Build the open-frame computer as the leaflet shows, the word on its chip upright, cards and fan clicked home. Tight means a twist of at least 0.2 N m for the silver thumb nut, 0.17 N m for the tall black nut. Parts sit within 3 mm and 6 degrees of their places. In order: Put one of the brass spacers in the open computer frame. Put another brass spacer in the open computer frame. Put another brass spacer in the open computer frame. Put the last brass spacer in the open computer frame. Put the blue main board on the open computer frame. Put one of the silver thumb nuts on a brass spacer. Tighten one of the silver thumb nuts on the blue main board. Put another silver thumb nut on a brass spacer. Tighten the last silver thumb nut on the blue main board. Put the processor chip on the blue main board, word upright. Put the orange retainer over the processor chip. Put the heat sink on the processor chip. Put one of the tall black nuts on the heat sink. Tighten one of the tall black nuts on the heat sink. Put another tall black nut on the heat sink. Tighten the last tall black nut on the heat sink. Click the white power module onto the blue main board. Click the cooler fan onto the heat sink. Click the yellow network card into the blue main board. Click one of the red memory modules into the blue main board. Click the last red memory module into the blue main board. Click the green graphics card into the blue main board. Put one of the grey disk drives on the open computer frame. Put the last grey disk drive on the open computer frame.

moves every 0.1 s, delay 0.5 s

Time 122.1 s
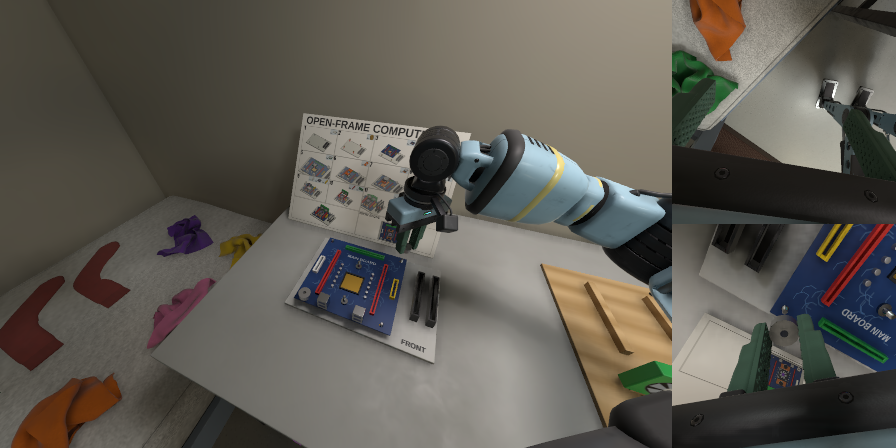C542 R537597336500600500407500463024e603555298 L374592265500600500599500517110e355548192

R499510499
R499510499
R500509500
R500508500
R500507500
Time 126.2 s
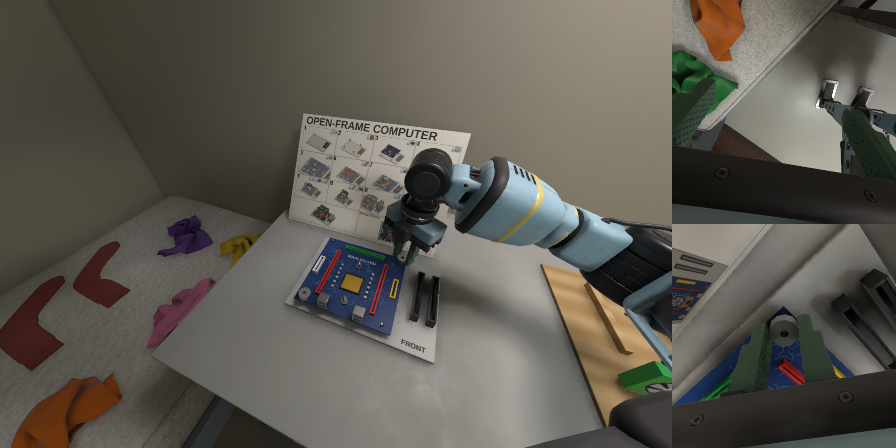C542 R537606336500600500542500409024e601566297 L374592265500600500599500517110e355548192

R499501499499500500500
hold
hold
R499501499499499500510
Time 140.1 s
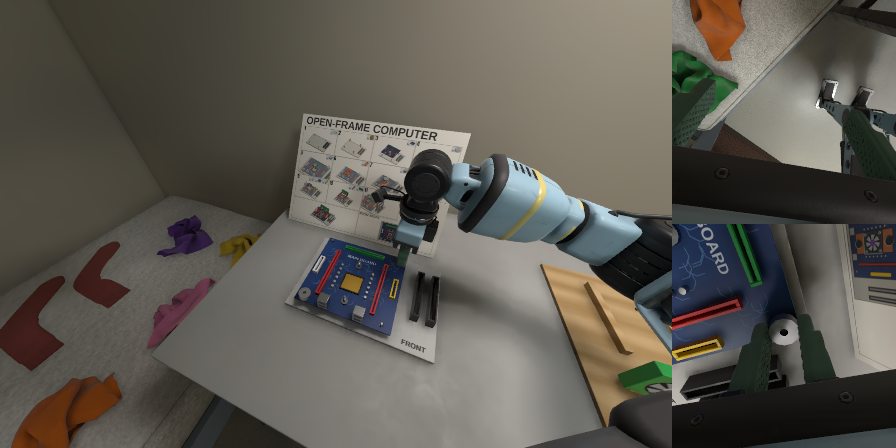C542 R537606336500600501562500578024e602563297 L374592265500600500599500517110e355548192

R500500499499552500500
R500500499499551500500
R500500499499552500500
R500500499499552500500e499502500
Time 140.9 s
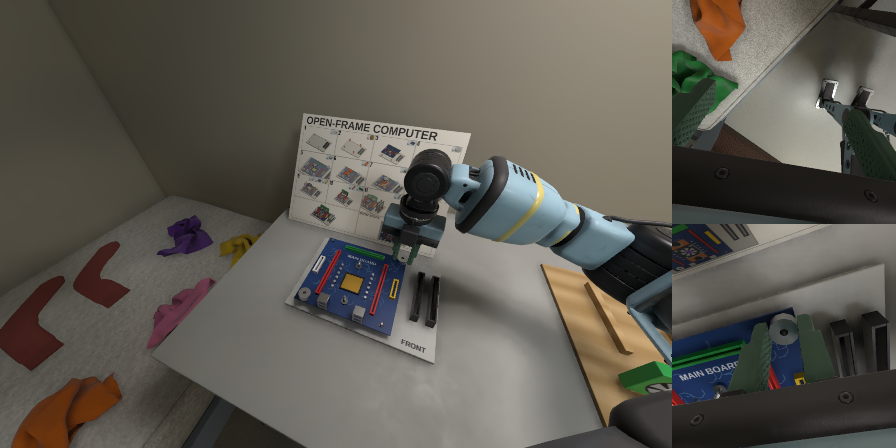C542 R537606336500600500579500438024e601566297 L374592265500600500599500517110e355548192

R500500499499511500500
hold
hold
R500500499499499500510
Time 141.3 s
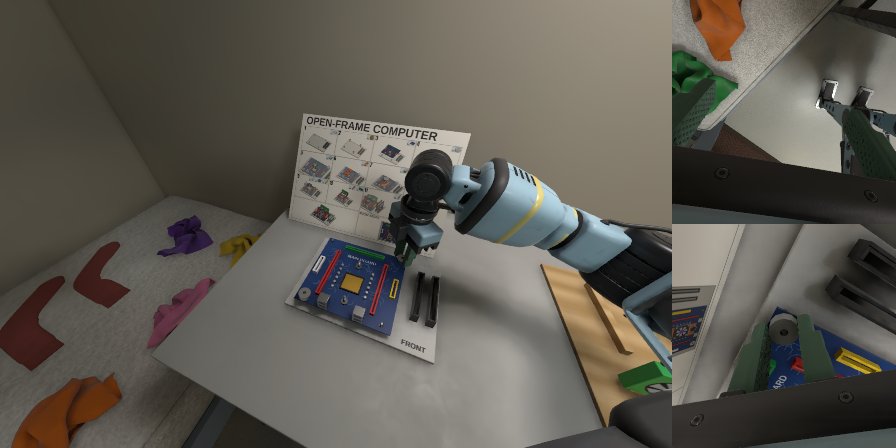C542 R537606336499600500513500401024e601567297 L374592265500600500599500517110e355548192

R500500499499499500506
hold
R500500501500500500500
R500500501500496500500
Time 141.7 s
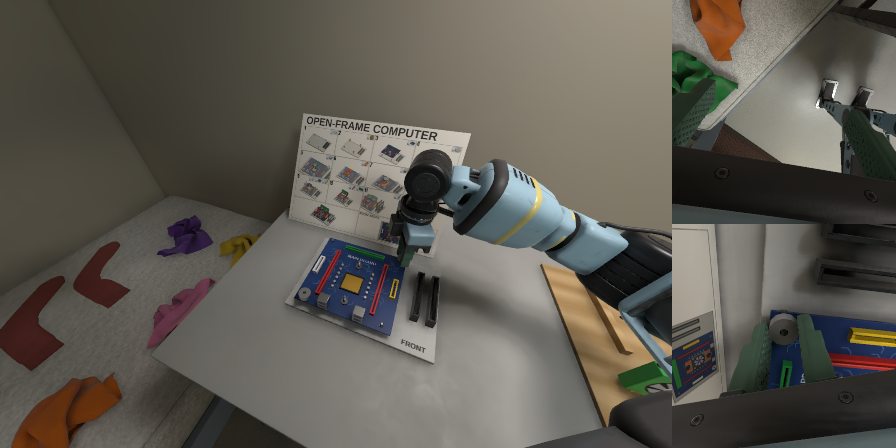C542 R537606336499600500495500400024e601568297 L374592265500600500599500517110e355548192

R500500500500478500500e501495501
R500500500500459500500
R500500500501450500500
R500500500500448501500
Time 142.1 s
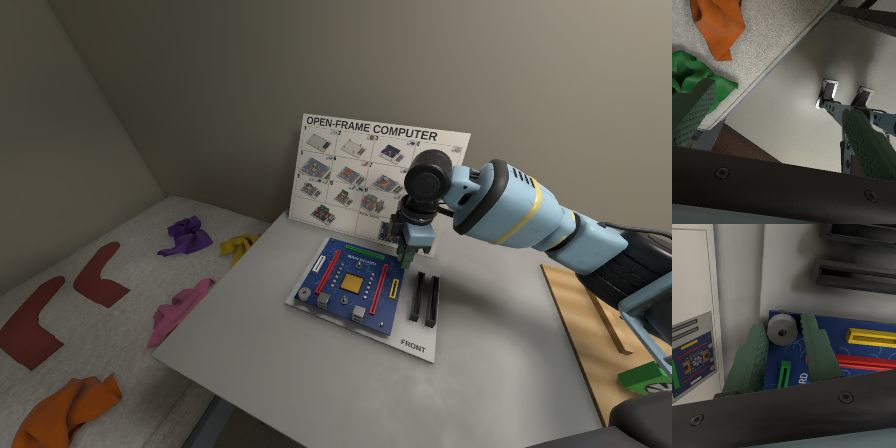C542 R537606336499600500495500400030e601568297 L374592265500600500599500517110e355548192

R500500500500448501500e502494500
R500500500500448500500
R500500500501449500500
R500500500501449500500
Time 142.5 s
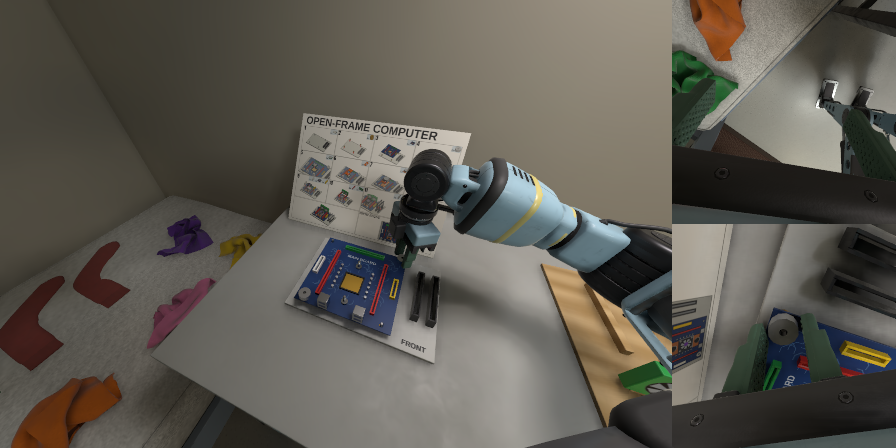C542 R537606336500600500536500407030e601566297 L374592265500600500599500517110e355548192

R500499500500448500500
R500499500500448500500e500496501
R500500500500448501500
R500500500500448501500
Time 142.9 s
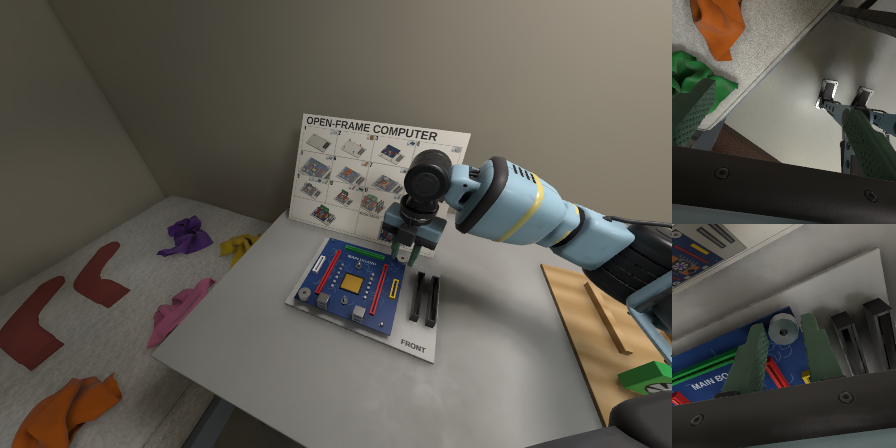C542 R537606336500600500591500459030e602564297 L374592265500600500599500517110e355548192

R500500500500448500500e500495501
R500500500501448500500
R500500500501448501500
R500500500500448500500
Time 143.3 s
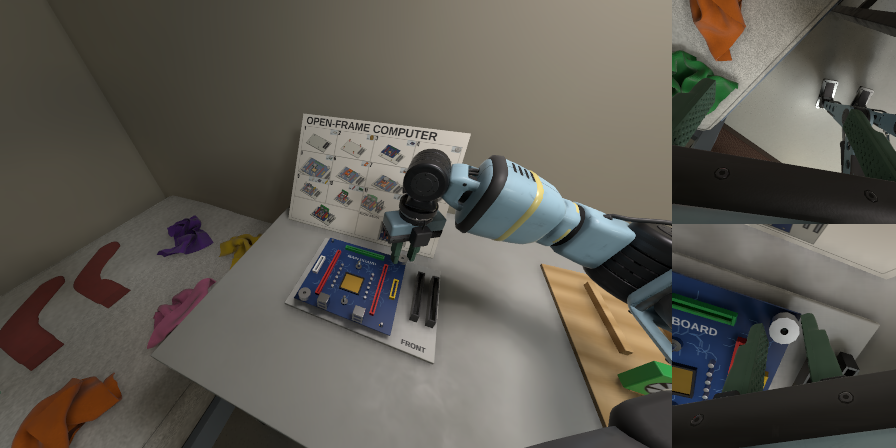C542 R537606336500600500594500535030e602563297 L374592265500600500599500517110e355548192

R500500500500448500500e500495501
R500500500500448500500
R500500500501448501500
R500500500500448501500
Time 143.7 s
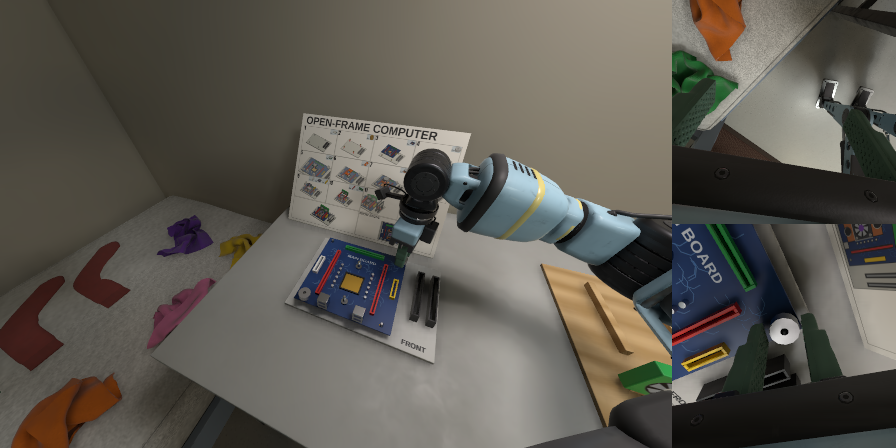C542 R537606336499600500541500591030e602562297 L374592265500600500599500517110e355548192

R500500500500448500500e499496501
R500500500501448500500
R500500500501448501500
R500500500500449500500
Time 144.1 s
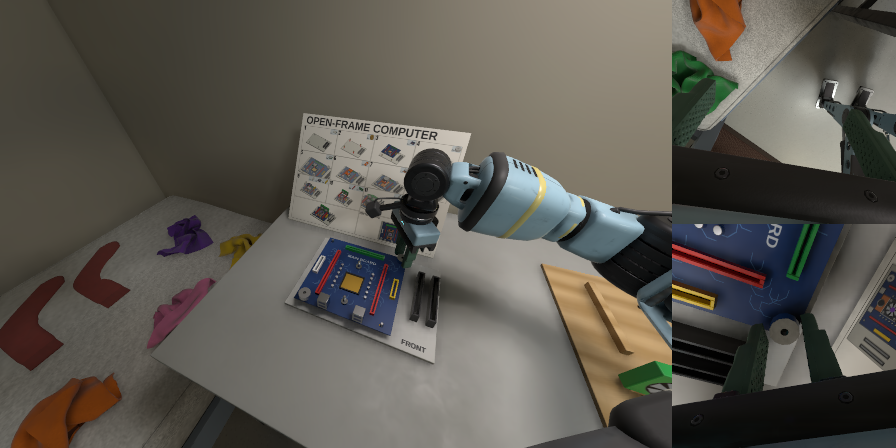C542 R537606336500600500464500593030e603560297 L374592265500600500599500517110e355548192

R500499501500449500500e499497501
R500499501501448500500
R500500500501448501500
R500501499500452501500e501496500
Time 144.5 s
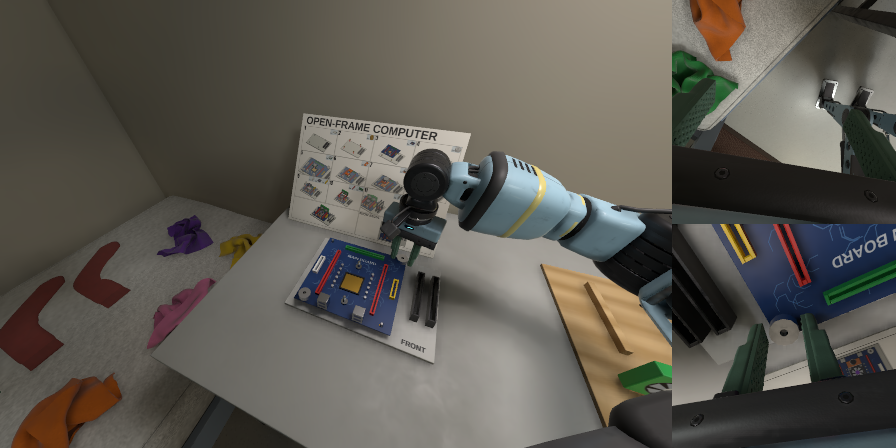C542 R537606336500600500409500541030e603560297 L374592265500600500599500517110e355548192

R501500500500470500500
R500499500500489500500
R500500500
R500500500500500500489
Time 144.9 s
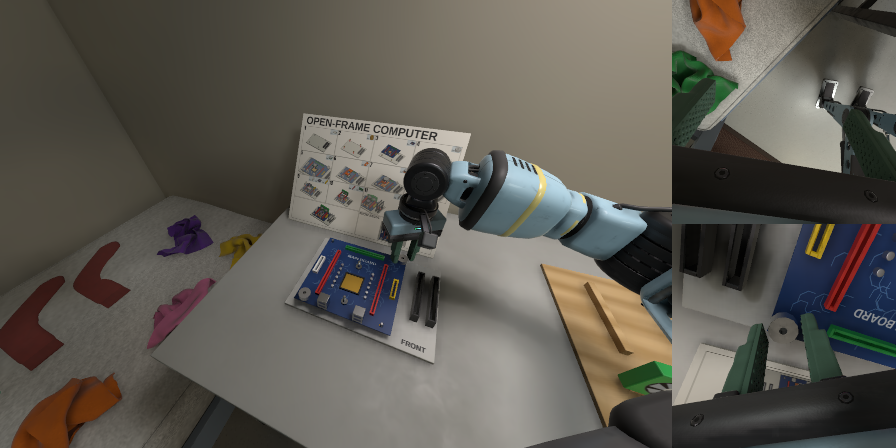C542 R537606336500600500406500465030e603559298 L374592265500600500599500517110e355548192

hold
hold
hold
R500500500500504500494
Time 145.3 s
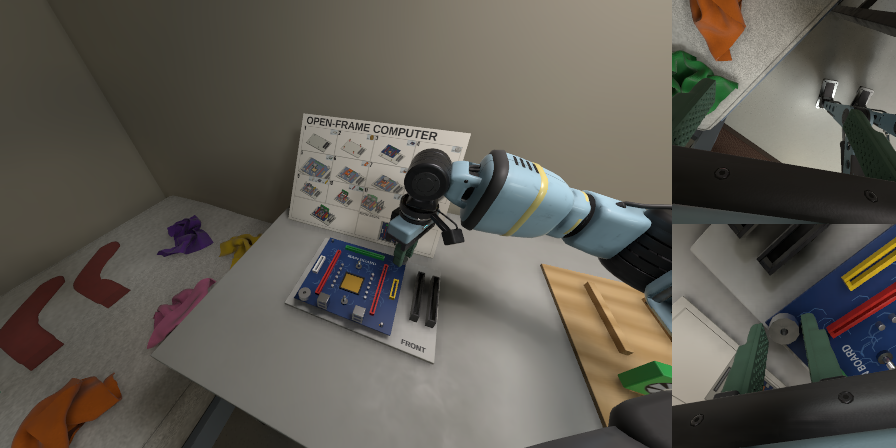C542 R537606336499600500425499434030e603558298 L374592265500600500599500517110e355548192

R500500500500522500500
R500500500500542500500
R500500500500550500500
R500500500499552499500e498501501
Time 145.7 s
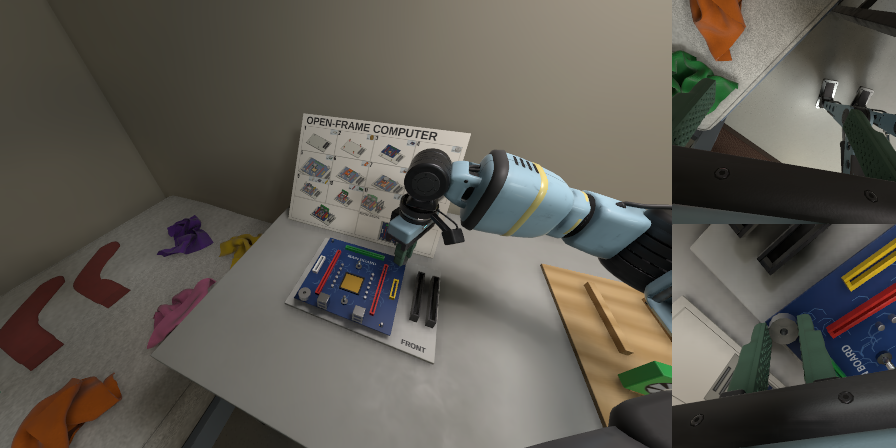C542 R537606336499600500425499434024e603558298 L374592265500600500599500517110e355548192

R500500500499553499500
R500500500500552500500
R500500500500552499500
R500500500499552499500e500500500
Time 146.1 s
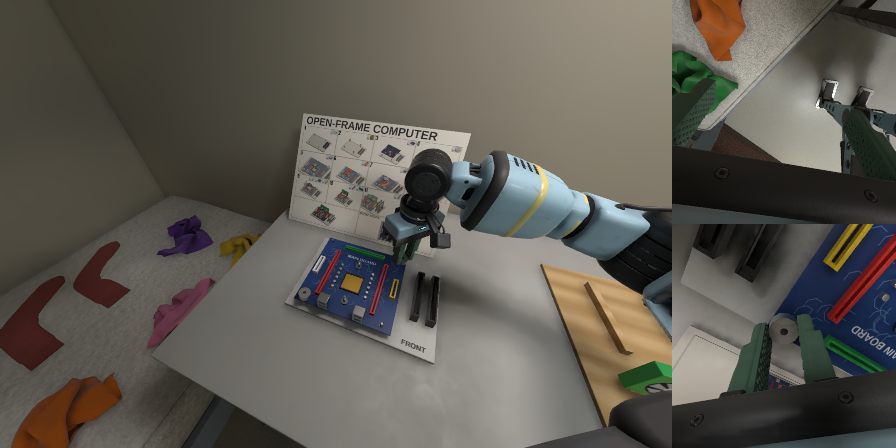C542 R537606336499600500402499479024e603559297 L374592265500600500599500517110e355548192

R500500500499553500500
R500500500499553499500
R500500500499553499500
R500500500499552499500e500500500
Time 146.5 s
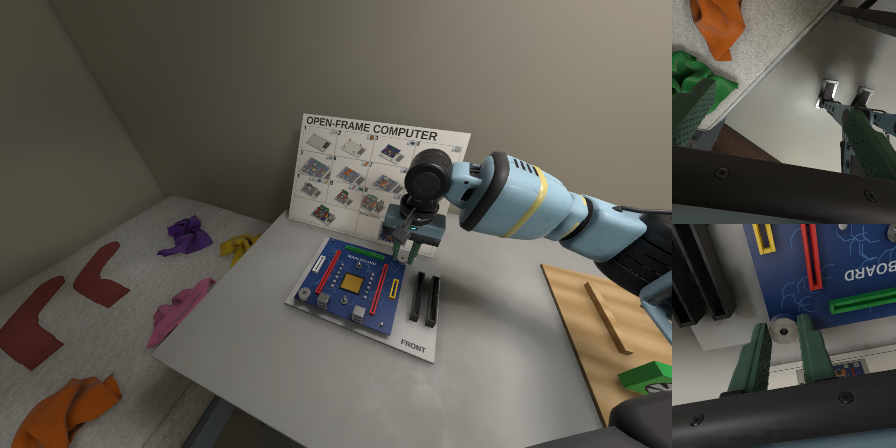C542 R537606336499600500416499555024e603560297 L374592265500600500599500517110e355548192

R500500500499552500500
R500500500499553500500
R500500500499553500500
R500500500499552499500
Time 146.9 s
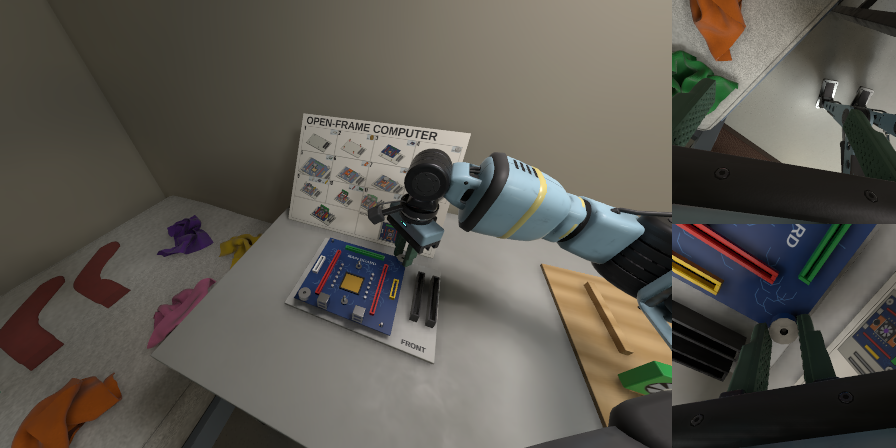C542 R537606336499600500481500598024e602561297 L374592265500600500599500517110e355548192

R500500500499553499500e500500500
R499500500500549500500
R500500500500531500500
hold
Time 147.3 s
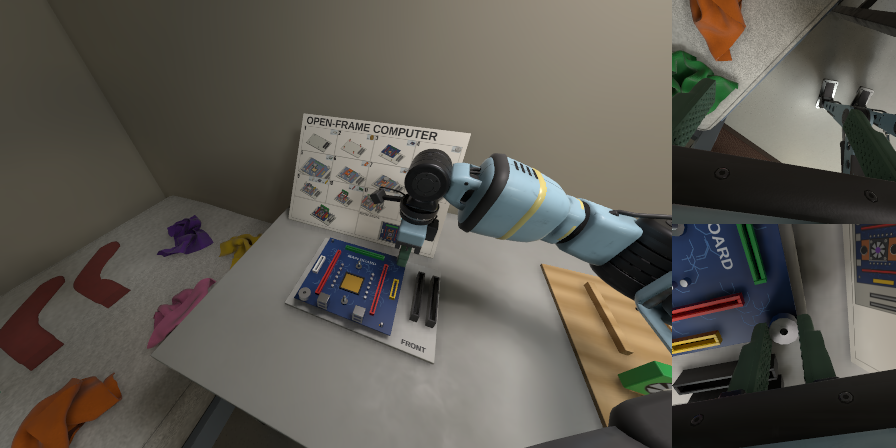C542 R537606336499600500556500583024e602562297 L374592265500600500599500517110e355548192

R500500500500503500500
hold
R500500500500505500500
R500500500500523500500
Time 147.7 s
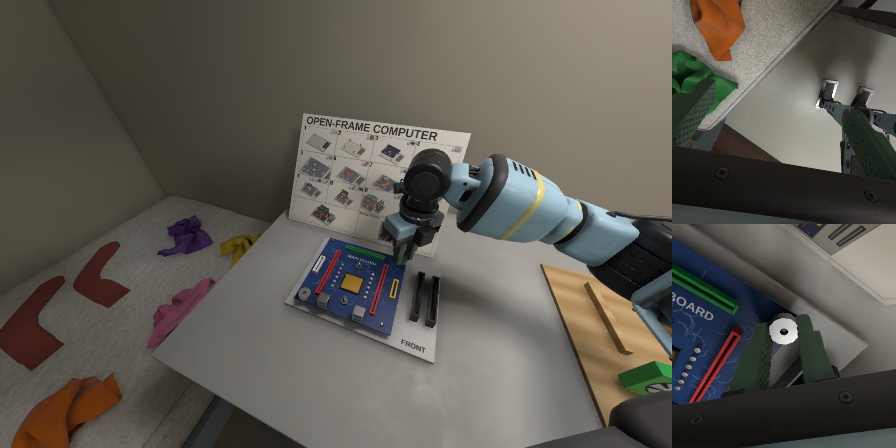C542 R537606336500600500594500533023e602563297 L374592265500600500599500517110e355548192

R500501500500543500500
R500501500499552500500
R500500500499550500500e499502500
R500500500500532500500
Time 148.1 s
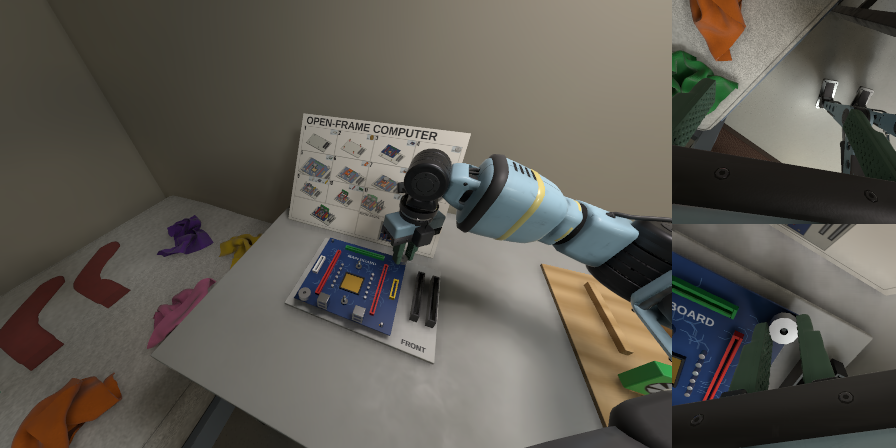C542 R537606336500600500595500530023e602563297 L374592265500600500599500517110e355548192

hold
hold
hold
R500500500500501500510
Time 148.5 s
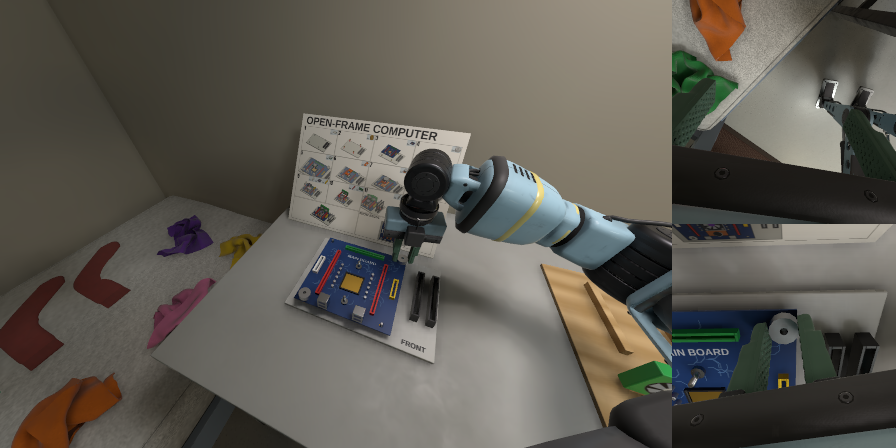C542 R537606336499600500593500463023e602564297 L374592265500600500599500517110e355548192

R500500500500501500508
hold
hold
hold
hold
